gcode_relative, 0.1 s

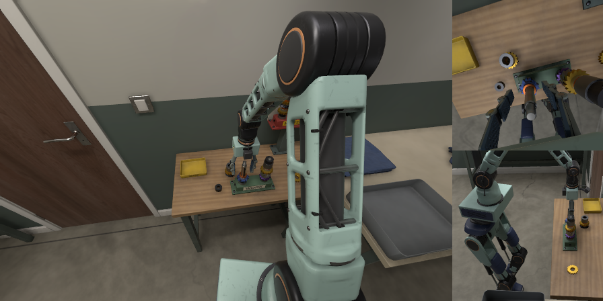R 472 107 138, 1 0 -100, 23 -97 0, 73. Base. Camera -1 141 750, 69 6 -72, 9 -100 0

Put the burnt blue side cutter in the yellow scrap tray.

G91 G1 X-1.2 Y-1.6 Z-8.7
